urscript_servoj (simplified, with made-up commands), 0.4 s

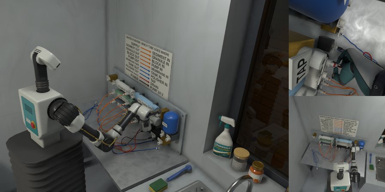R joints 34 7 89 23 -97 128, 617 -214 978, 60 68 -43, -12 -46 -88, 6, tips 18 32 107, 18 62 108, 7 43 73, -10 41 63, -22 39 57. Torso joints 397. Base. Camera -600 -1219 1970, 68 58 -44, 66 -75 5
servoj([0.5912, 0.1271, 1.5526, 0.3971, -1.6895, 2.2418])
rq_move(239)
set_thumb([0.018, 0.032, 0.107])
set_index([0.018, 0.062, 0.108])
set_middle([0.007, 0.043, 0.073])
set_ring([-0.010, 0.041, 0.063])
set_little([-0.022, 0.039, 0.057])
set_torso([0.397])
set_base([0.000, 0.000, 0.0000])

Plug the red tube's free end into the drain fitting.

servoj([0.5157, 0.1499, 1.7075, 0.4035, -1.7055, 2.2268])
rq_move(238)
set_thumb([0.018, 0.032, 0.106])
set_index([0.018, 0.063, 0.108])
set_middle([0.007, 0.043, 0.075])
set_ring([-0.010, 0.041, 0.066])
set_little([-0.021, 0.039, 0.059])
